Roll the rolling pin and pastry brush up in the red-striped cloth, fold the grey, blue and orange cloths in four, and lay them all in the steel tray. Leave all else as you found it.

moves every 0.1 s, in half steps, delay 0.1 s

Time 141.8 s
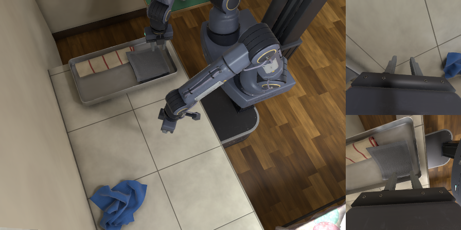C567 R502772442500600501598499520036e531669499 L511780350486599498483495402037e573671378

R507496475498510501500 L481508425500474511500
R508496473500510500500 L481510425500472511500
R510496472500508500500 L479510426498472512500
R510498472500508500500 L477512427498472512500
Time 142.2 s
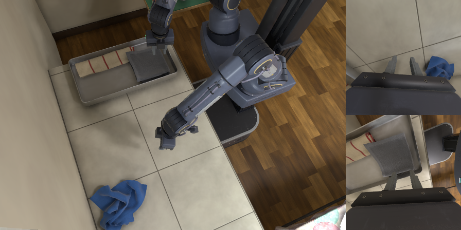C567 R503771436500600501599500513036e530669496 L506782334479598495504495400037e569675371

R511498471500510500500 L477514427500472511500e474530474
R511498471500510500500 L477514427500472511500e473534473
R511498471500508500500 L475514428498474512500e475536472
R513498470500508500500 L474516429498474512500e475540472
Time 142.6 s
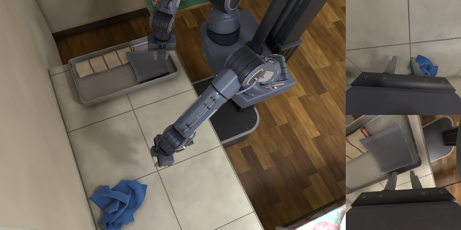C567 R505771430500600501600500506036e528669491 L500785317473596490525496403037e564682365

R513498470500510500500 L472518431500474511500e475544472
R515498469498510501500 L471520434500474511500e475546472
R515498469498510501500 L469520433500472511500e473550473
R512498477 L479514450500480509500e481538480
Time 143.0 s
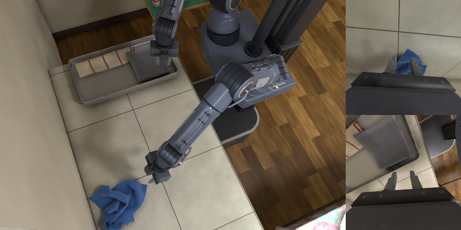C567 R508771423500600500600500499036e528670486 L494790302468594484544500410037e558692359

R506500489500502500500 L490506478
L499498498499498503500
R502498504
hold
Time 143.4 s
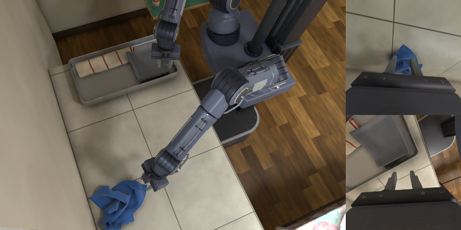C567 R509771421500600501600500498036e528670485 L493791299467593483548501412037e557694358

hold
hold
R500500504 L500496504
hold
hold
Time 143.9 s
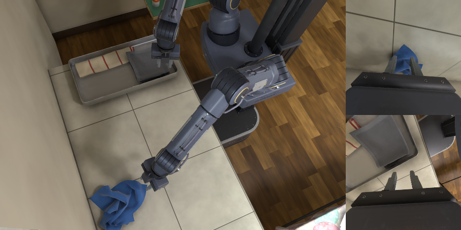C567 R509771421500600500600500498036e528670485 L492791299467593483548500412037e557694358

R501498502
hold
L501502502
L497514497504498494500
L491528495506496489500
L491534493507496486500
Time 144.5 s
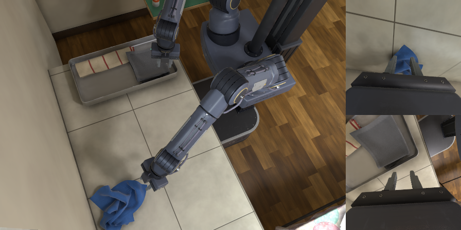C567 R509771422500600500600500498036e528670485 L492793299470594484549501413037e554699358

L490532491507498486500
L492530491507498486500
L492530492506496489500
L497518497503498492500
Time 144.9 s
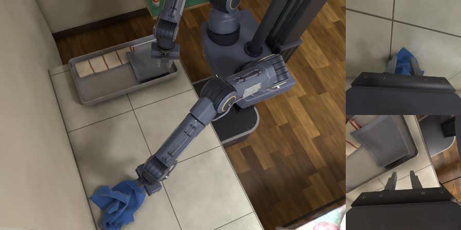C567 R509771421500600500600500498036e528670485 L489801296481598489551500414037e549711355

hold
L501496502
hold
hold
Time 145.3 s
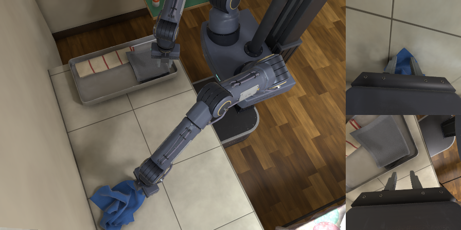C567 R509771421500600500600500498036e528670485 L489802296483598489551500414037e548713355

L501500502
L501510502
L501518502
L501514502
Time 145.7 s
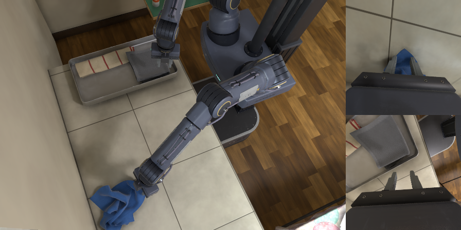C567 R509771421500600500600500498036e528670485 L489805296483598489551500414037e548714354

L500506500
L500502500
L501502502
L501502502
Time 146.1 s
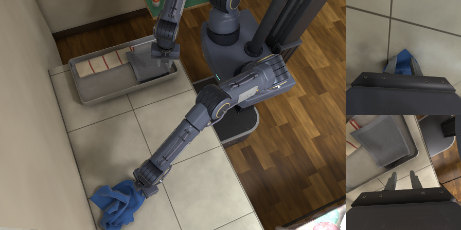C567 R509771421500600500600500498036e528670485 L488806296482598489551500414037e548715354

L501504502
hold
L503504503500500500490
L503504503500500500490
L503504503500500500490
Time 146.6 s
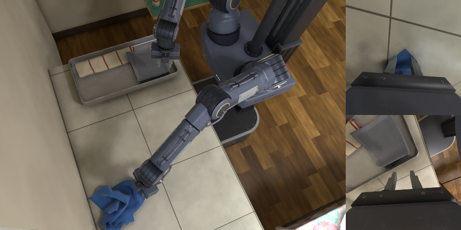C567 R509771422500600500600500498036e528670485 L488806296482598489551500414037e548715354

hold
hold
L501504502500500500504
hold
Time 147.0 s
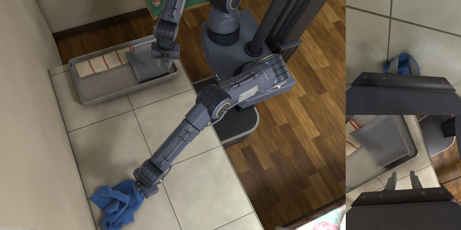C567 R509771422500600500600500498036e528670485 L488806296482598489551500414031e548715354

hold
L503502503500500500492
hold
L501504502
hold
